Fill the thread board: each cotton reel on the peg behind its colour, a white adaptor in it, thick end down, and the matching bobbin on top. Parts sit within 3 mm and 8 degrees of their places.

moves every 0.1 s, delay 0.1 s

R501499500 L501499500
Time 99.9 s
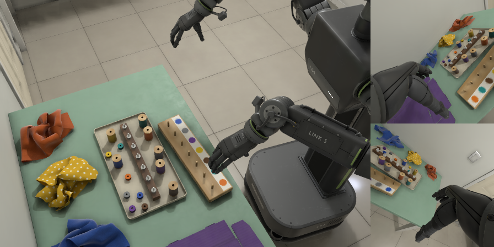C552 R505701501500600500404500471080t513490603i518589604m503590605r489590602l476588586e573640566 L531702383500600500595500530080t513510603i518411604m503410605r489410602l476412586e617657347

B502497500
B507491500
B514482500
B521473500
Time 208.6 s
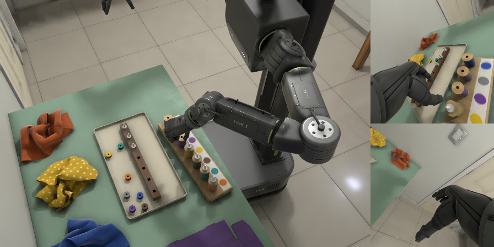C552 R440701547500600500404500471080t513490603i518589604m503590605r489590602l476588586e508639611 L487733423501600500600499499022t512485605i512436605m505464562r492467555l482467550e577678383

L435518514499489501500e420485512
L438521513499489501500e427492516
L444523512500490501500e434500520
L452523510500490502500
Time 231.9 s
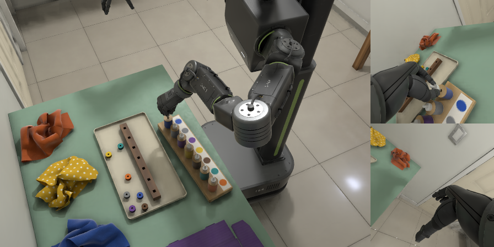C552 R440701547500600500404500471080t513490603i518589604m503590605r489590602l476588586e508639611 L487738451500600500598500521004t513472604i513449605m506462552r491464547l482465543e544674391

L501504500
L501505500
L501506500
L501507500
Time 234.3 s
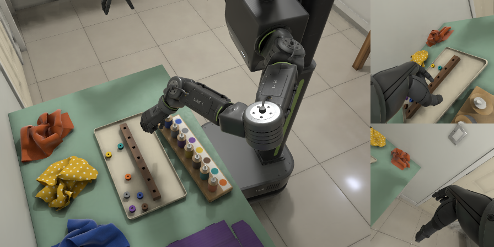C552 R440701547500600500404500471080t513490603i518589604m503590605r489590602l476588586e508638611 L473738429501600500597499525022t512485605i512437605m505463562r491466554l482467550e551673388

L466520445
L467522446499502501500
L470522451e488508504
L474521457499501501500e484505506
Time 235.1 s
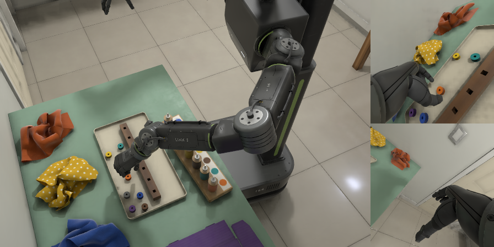C552 R440701547500600500404500471080t513490603i518589604m503590605r489590602l476588586e508639611 L456752402501600500598499522022t512485605i512437605m505463562r491466555l482467550e546678390

hold
L501502500
hold
hold
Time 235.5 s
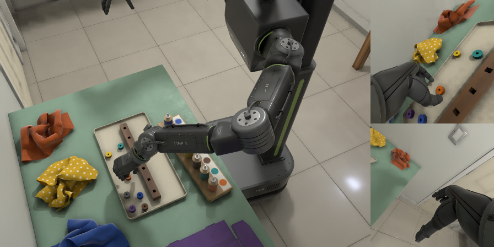C552 R440701547500600500404500471080t513490603i518589604m503590605r489590602l476588586e508639611 L455754401500600500598500521022t512485605i512437605m505463562r491466555l482467550e546679390

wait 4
L500507501t500495500i500504500
L499513501
L500515501t500495500i500504500
L500511500t500495500i500504500
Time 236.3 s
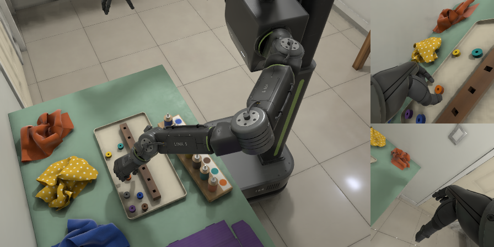C552 R440701547500600500404500471080t513490603i518589604m503590605r489590602l476588586e508639611 L455756401500600500598500521017t513481605i512440605m505463562r491466555l482467550e544681390

L501506500t500496500i500504500
Lt500496500i500504500
Lt500496500i500504500
Lt500496500i500504500
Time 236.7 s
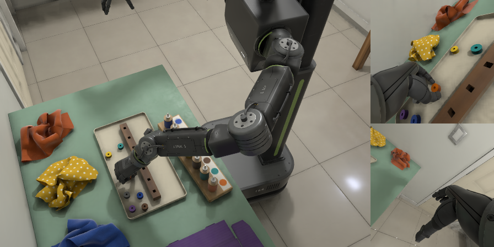C552 R440701547500600500404500471080t513490603i518589604m503590605r489590602l476588586e508639611 L455759401500600500598500521011t513477605i513444605m505463562r491466555l482467550e544682390

L502495500t500495500i500504500
L504490500t500499500i500501500
L510483499500501500500t500494498i501506498m500500499l500500499
L519477497t501488496i502512496m500500497r500500498l501500498
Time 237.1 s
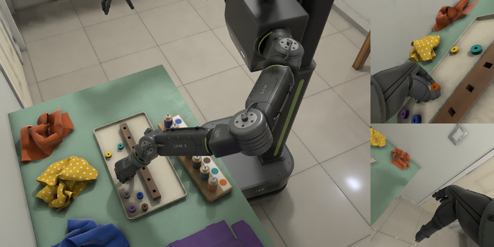C552 R440701547500600500404500471080t513490603i518589604m503590605r489590602l476588586e508639611 L455757401500600500598500521008t513475605i512445606m505463562r491466555l482467550e546681389

L532473494500502500500t501485495i502514495
L543471492500502500500m500500497r500500498l501500498
L553471491500502500500i502514496m500500497r500500498l501500498e558492486
L558472490500502499500r500500498
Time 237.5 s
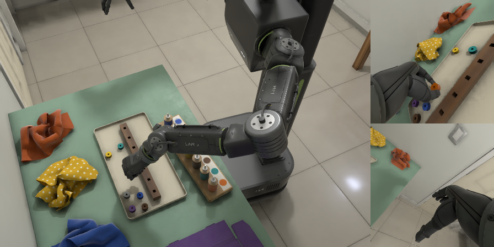C552 R440701547500600500404500471080t513490603i518589604m503590605r489590602l476588586e508639611 L466748399499600500598501519006t513473604i513447605m506463559r491466553l482467548e561678385

L561474490500502499500m500500497r500500498l500500498
L563476490500502499500
L564477490500502499500t502486495m500500498r500500498l500500498
L564478490500502499500m500500498r500500498
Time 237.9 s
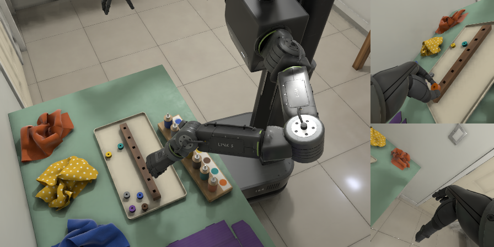C552 R440701547500600500404500471080t513490603i518589604m503590605r489590602l476588586e508639611 L487739396499600499598501517006t512473604i513447605m506463556r492466551l482467546e586681383

L564480490501502499500
L564483489501502499500m500500498r500499498l500499498
L560486490501502499500e558529526
L554490491500502499500e549526527
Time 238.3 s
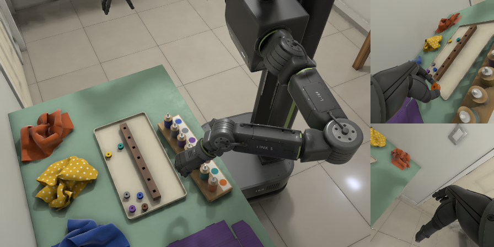C552 R440701547500600500404500471080t513490603i518589604m503590605r489590602l476588586e508639611 L508733392499600500599501515006t513473604i513446605m506463554r492466549l482466544e609691390

L543496493500502499500e537522524
L532501495500502499500
L520505497m500499500r500499499l500499500
L510506499
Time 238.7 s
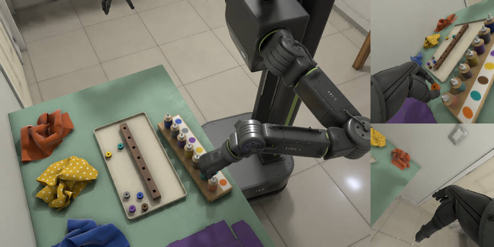C552 R440701547500600500404500471080t513490603i518589604m503590605r489590602l476588586e508639611 L522731389499600500599501513006t513473604i513446605m506463553r492465548l482466543e620697398

hold
hold
hold
hold
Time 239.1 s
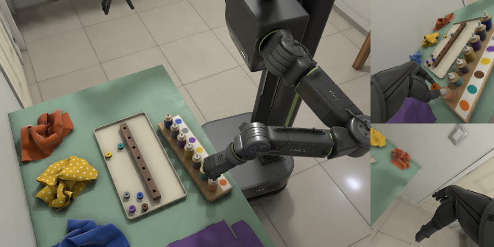C552 R440701547500600500404500471080t513490603i518589604m503590605r489590602l476588586e508639611 L524733389500600500599500513006t513473604i513446605m506462553r492465547l482465543e621697398

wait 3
L501501500
L502503500
L503505501
L502506501
L502506501
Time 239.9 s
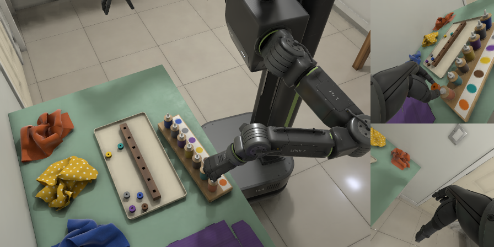C552 R440701547500600500404500471080t513490603i518589604m503590605r489590602l476588586e508639611 L524734389500600500599500513006t513473604i513446605m506462553r492465547l482465543e621697399

L501507500
L501507500
L501507501
L501506501
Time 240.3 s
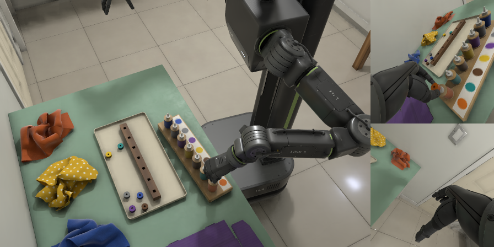C552 R440701547500600500404500471080t513490603i518589604m503590605r489590602l476588586e508639611 L524737389500600500599500513006t513473604i513446605m506462553r492465547l482465543e621697399

L501506501
L501506501
hold
hold
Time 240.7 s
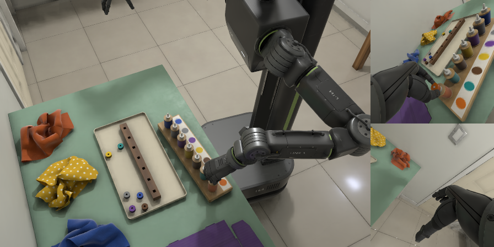C552 R440701547500600500404500471080t513490603i518589604m503590605r489590602l476588586e508639611 L524739389500600500599500513006t513473604i513446605m506462553r492465547l482465543e622697399

hold
L500500500500502500500t501492498i502509497
L500500500500503500500t500499500i500502500
L500500500500503500500t500501500i500499500
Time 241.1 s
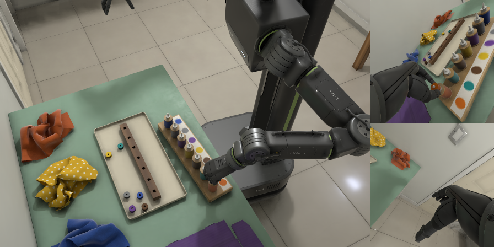C552 R440701547500600500404500471080t513490603i518589604m503590605r489590602l476588586e508639611 L524739389500600500599500511007t513474604i513446605m506462553r492465547l482465543e621697399

L501500500500503500500t500501500i500498500
L501500500500503500500t500502500i500498500
L501498500500504500500t500502500i500497500
L501493501t500508500i500493500m500501503r500500501l500500501e499503500
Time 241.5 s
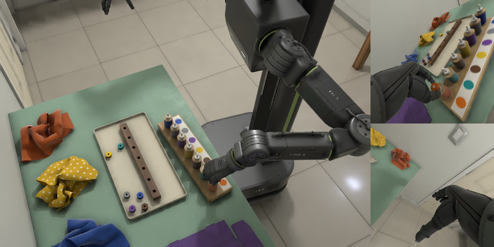C552 R440701547500600500404500471080t513490603i518589604m503590605r489590602l476588586e508639611 L524739389500600500600500507011t513476604i513444605m506462553r492465547l482465543e621696399

L499487502500502500500t500508500m500500505r500501503l501502503
L492482505500504500500l500502504
L483480511500507500500m500500505r500501506l500501502
L468484518500510500500m499501504l501501502
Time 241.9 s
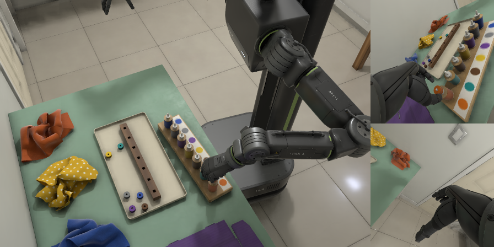C552 R440701547500600500404500471080t513490603i518589604m503590605r489590602l476588586e508639611 L522734390500600500600500503021t513484604i513437605m506462558r492466551l482467546e619696397

L456490525500511500500t500501500m499501504l501501502
L449497529500511500500r500500502
L446502531500510501500
L446505531500510501500r500500501l500500501
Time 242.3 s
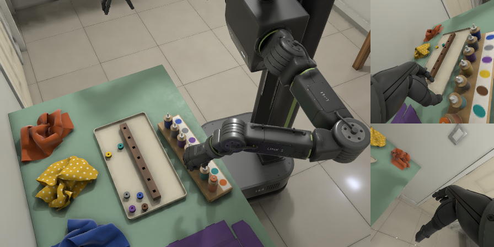C552 R440701547500600500404500471080t513490603i518589604m503590605r489590602l476588586e508639611 L506732399501600500599499490021t513484604i513437605m505464562r492466555l482468548e602687387

L445507531500511501500
L445509531500511501500l500500501
L445510531500511501500e431475496
L445511531500511501500e430477502
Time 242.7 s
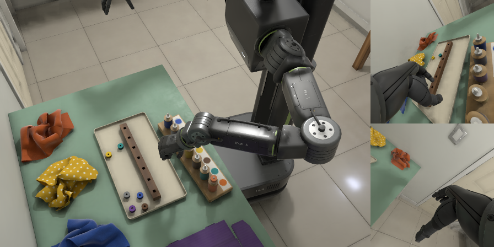C552 R440701547500600500404500471080t513490603i518589604m503590605r489590602l476588586e508639611 L486735409501600500597499477021t513484604i513437605m505464562r492466555l482468549e579679383

L446512531500511501500l500499501
L446514531500510501500
L447516531500510502500
L447518530500510502500
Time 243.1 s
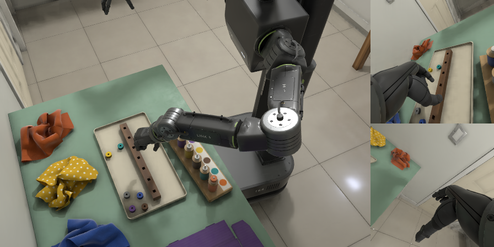C552 R440701547500600500404500471080t513490603i518589604m503590605r489590602l476588586e508639611 L468740420501600500594499465021t513484604i513437605m505464562r492466555l482467550e556674386

L448519529500511502500
L453521526500511501500
L460522523500511501500
L471522517500510501500
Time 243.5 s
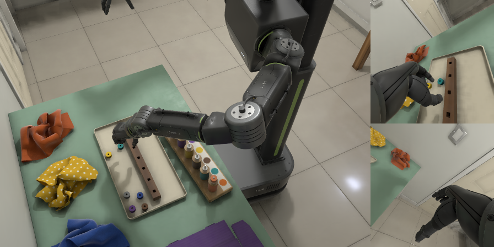C552 R440701547500600500404500471080t513490603i518589604m503590605r489590602l476588586e508639611 L451747429501600500588499453021t513484604i513437605m505464562r492466555l482467550e537679394

L481520511500508502500
L490516505500505502500
L496511502500503501500
hold
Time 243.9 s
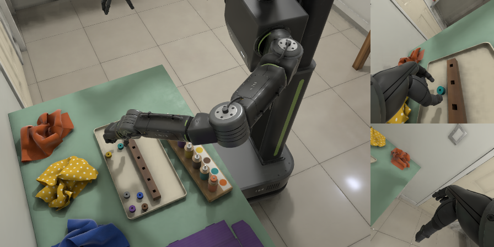C552 R440701547500600500404500471080t513490603i518589604m503590605r489590602l476588586e508639611 L446753432500600500584500446021t513484604i513437605m505464562r492466555l482467550e531684398

hold
hold
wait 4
L500506500t500495500i500505500e496501503
L500512500
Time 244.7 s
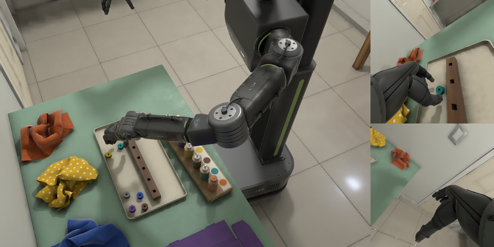C552 R440701547500600500404500471080t513490603i518589604m503590605r489590602l476588586e508639611 L446754432500600500584500446021t513484604i513437605m505464562r492466555l482467550e531685398

L500515500i500505500
L501512500t500496500i500505500
L501506500t500496500i500505500
Lt500496500i500506500
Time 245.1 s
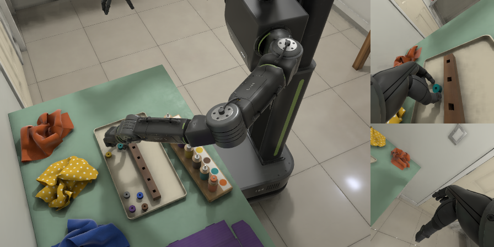C552 R440701547500600500404500471080t513490603i518589604m503590605r489590602l476588586e508639611 L445758432500600500584500446013t513479604i513443606m505464562r492466555l482467550e530687399

Lt500496500i500506500
Lt500496500i500506500
L502495500500499500500t500497499i500504499
L503490499500498500500t500491497i501509496m500500498r500500498l500500498
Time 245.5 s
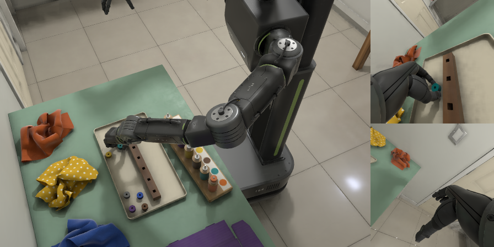C552 R440701547500600500404500471080t513490603i518589604m503590605r489590602l476588586e508639611 L445759432500600500584500446009t513477605i513447606m505463562r492466555l482467550e530686399

L508482497500496500500t501486495i502514494m501500497
L515475494500495500500t501485495r500500497l501500498
L526470489500494500500i502514495m500500497l501500498
L537468484500494500500m500500497r500500498e536476479
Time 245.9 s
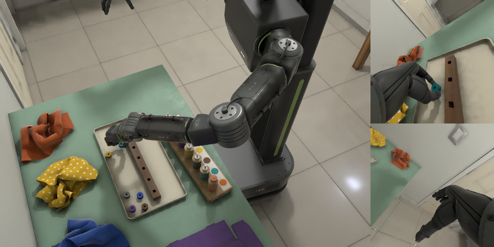C552 R440701547500600500404500471080t513490603i518589604m503590605r489590602l476588586e508639611 L448753430500600500586500450007t513475604i513448605m506463559r492466553l482467548e535681395

L546469480500494500500r500500498l500500498e548477476
L553471478500494500500m500500497r500500498l500500498e556483476
L556474476501494500500e561492478
L558477475501494499500m500500498r500500498l500500498e566498481
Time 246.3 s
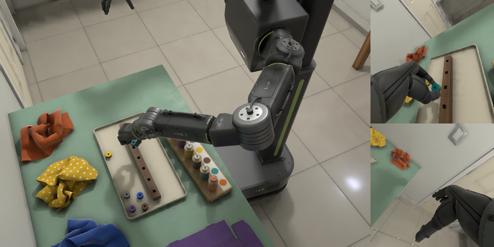C552 R440701547500600500404500471080t513490603i518589604m503590605r489590602l476588586e508639611 L464742423499600499590501456007t513475604i513448605m506463556r492466551l482467546e553674387

L559480475501494499500m500500498r500500498
L560482475500494499500
L560484475500494499500
L560485474500494499500m500499499r500499499l500499499
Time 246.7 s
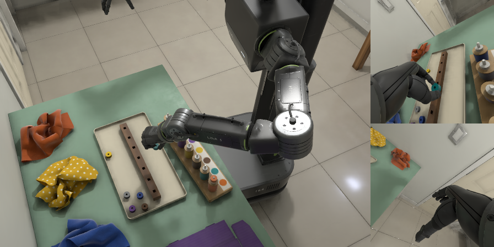C552 R440701547500600500404500471080t513490603i518589604m503590605r489590602l476588586e508639611 L483735415499600500593501463007t513475604i513448605m506463554r492466549l482467544e578678383

L560487474500494499500
L560489474500494498500
L556492476500494498500
L550495478500494499500r499499499l500499499e551529521
